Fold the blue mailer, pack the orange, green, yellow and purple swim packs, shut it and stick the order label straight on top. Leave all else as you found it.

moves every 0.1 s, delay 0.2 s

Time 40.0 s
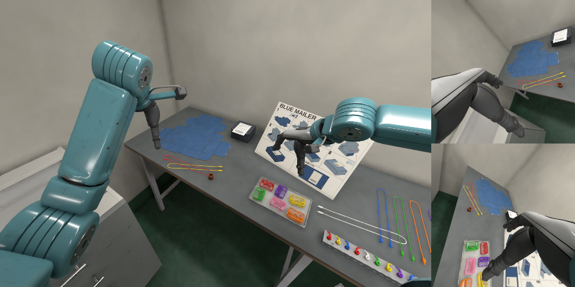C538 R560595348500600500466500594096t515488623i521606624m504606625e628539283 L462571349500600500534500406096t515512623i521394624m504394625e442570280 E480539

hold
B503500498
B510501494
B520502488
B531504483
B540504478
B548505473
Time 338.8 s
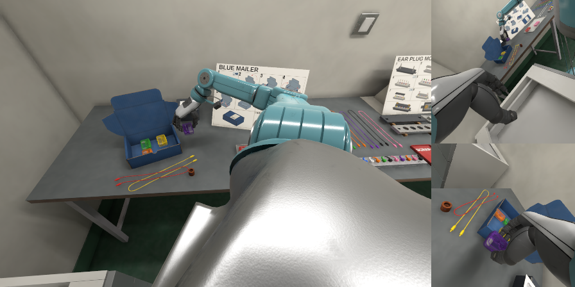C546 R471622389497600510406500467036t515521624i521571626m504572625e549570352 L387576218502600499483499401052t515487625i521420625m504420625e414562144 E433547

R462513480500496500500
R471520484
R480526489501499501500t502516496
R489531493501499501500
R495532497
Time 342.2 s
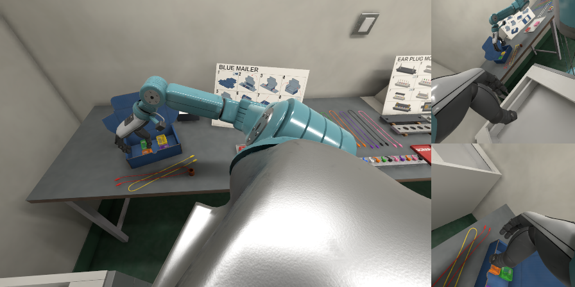C546 R436610348498600506403500478052t515514624i521581626m504581625e530579351 L387576218502600499483499401052t515487625i521420625m504420625e414562144 E433547

R483475454497508499500
R483476454497508499500
R484476454497508500500
R488481464498507500500
R494490482
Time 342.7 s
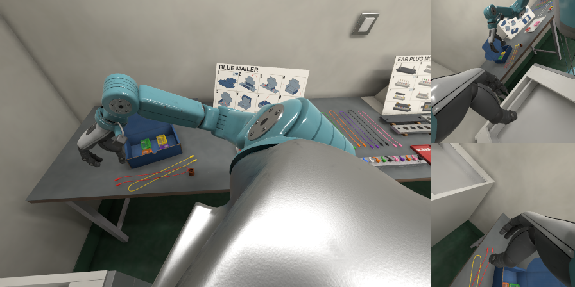C546 R428597323500600501400500493052t515514624i521581626m504581625e514583347 L387576218502600499483499401052t515487625i521420625m504420625e414562144 E433547

hold
hold
hold
B500499499
B502497493
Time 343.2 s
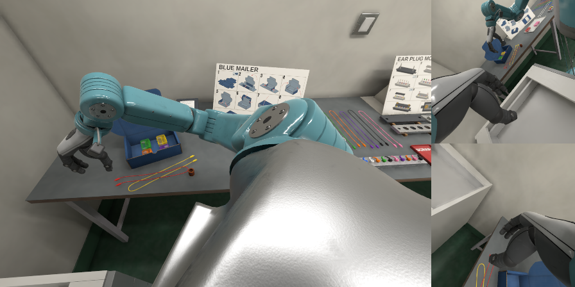C546 R425593316500600500400500498052t515513624i521581626m504581625e505583344 L387576218502600499483499401052t515487625i521420625m504420625e414562144 E433547

B506492481
B510485466
R499501502 B513479453
B516474443
B518471436
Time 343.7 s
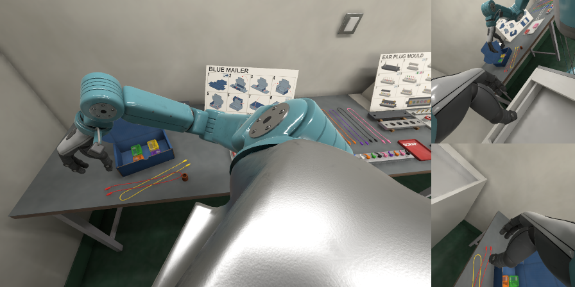C546 R425593316500600500400500498052t515514624i521581626m504581625e503583343 L387576218502600499483500401052t515487625i521420625m504420625e416562142 E433547

B519468430
B519467427
B519467428
B519469431
B517472437
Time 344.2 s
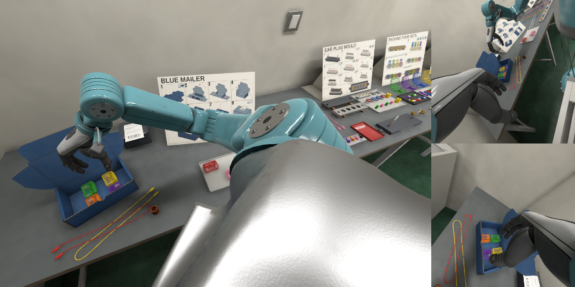C546 R425593316500600500400500498052t515514624i521581626m504581625e502583341 L387576218502600499483499401052t515487625i521420625m504420625e417562139 E433547

B515476445
B512480456
B509486468
B505492482
hold
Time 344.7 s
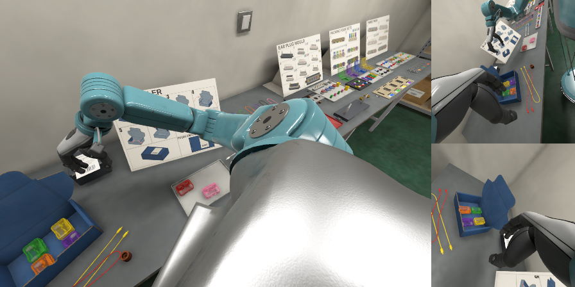C546 R425593316500600500400500498052t515513624i521581626m504581625e504583342 L387576218502600499483499401052t515487625i521420625m504420625e415562142 E433547

hold
hold
hold
hold
R500501500 L500501500
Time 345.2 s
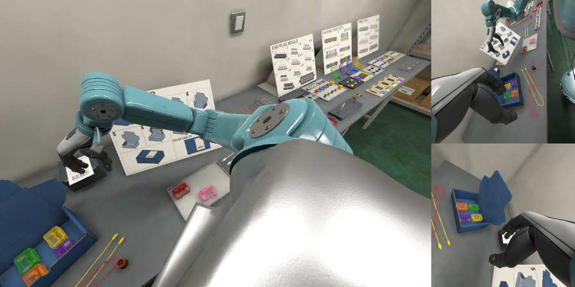C546 R425593316500600500400500498052t515514624i521581626m504581625e505583344 L387576218502600499483499401052t515487625i521420625m504420625e414562145 E433547

R500507500e500506501 L500507500e499510502
R500516500e499515503 L499516500e498521504
R499524500e498522503 L499524501e497529503
R499528500e499524503 L499528500e497530502
R500527500e500524503 L500527500e498529501
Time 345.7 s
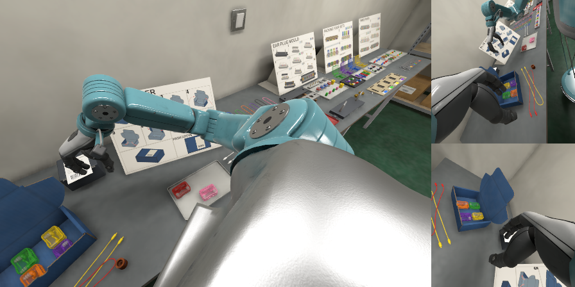C546 R426594316500600500400500498052t515513624i521581626m504581625e506584344 L387577218502600499483500401052t515487625i521420625m504420625e414564145 E433547

R500523500e499522503 L500523500e497526501
R500521501e498521504 L500520500500500499500e496524501
R500521501e497521504 L500521500e496524500
R500521500e497521504 L500521500e496524500
R500517500e496519505 L500517499500500501500e496523500
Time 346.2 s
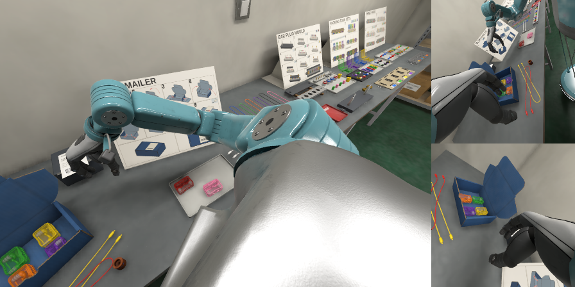C546 R430596314500600500400500498052t515514624i521581626m504581625e510583344 L392578216502600499483500401052t515487625i521420625m504420625e417566143 E433547

R501511499e494516505 L501511499e494520501
hold
R500500500
hold
hold
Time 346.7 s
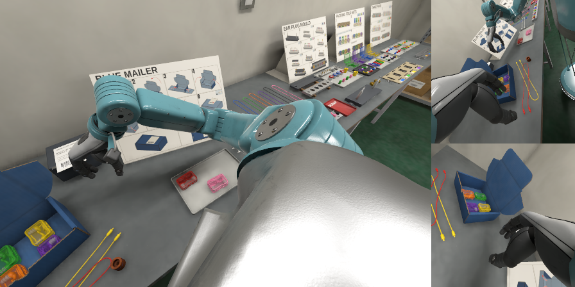C546 R434593312500600500400500498052t515514624i521581626m504581625e511583345 L395575214502600499483499401052t515487625i521420625m504420625e419567142 E433547

hold
hold
E510499
E533496
E565492
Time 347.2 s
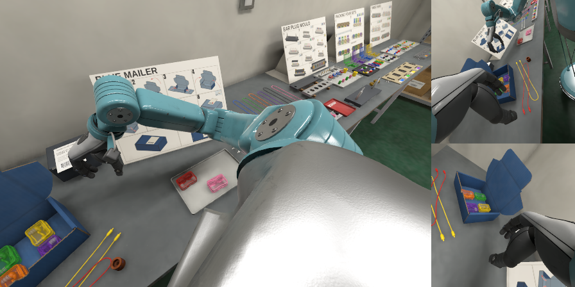C546 R434593313500600500400500498052t515514624i521581626m504581625e511583345 L395576215502600499483499401052t515487625i521420625m504420625e418567142 E433547

E597488
E623485
E640483
E645482
E638483
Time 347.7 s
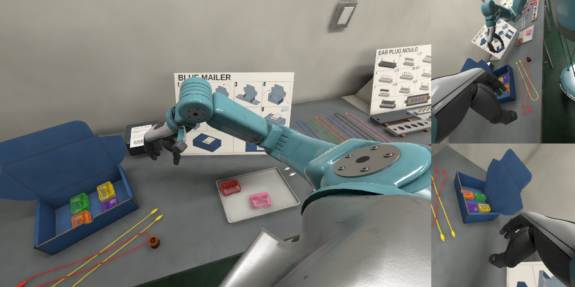C543 R476594334500600500409500541052t515514624i521581626m504581625e560584330 L399577262501600498442499418052t515487625i521420625m504420625e389568187 E459543

E619486
E590489
E555494
hold
hold
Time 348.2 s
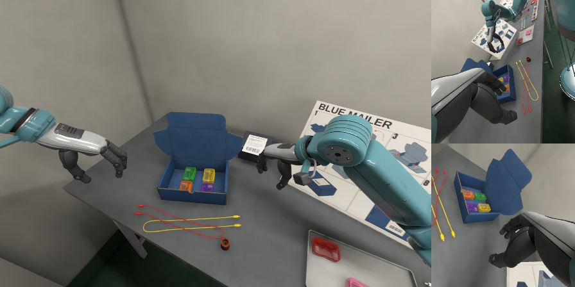C538 R546596328500600500453500588052t515514624i521581626m504581625e609586273 L441579319500600498404499471052t515487625i521420625m504420625e387570266 E497539

hold
hold
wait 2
R499500505499507503500t500499500 L511513513500505501500t500501500i500499500m500498500
R497500510499514506500 L521526526500510502500t500507500i500493500m500493500
R496501514498517508500 L526532532501513503500t500510500i500490500m500490500
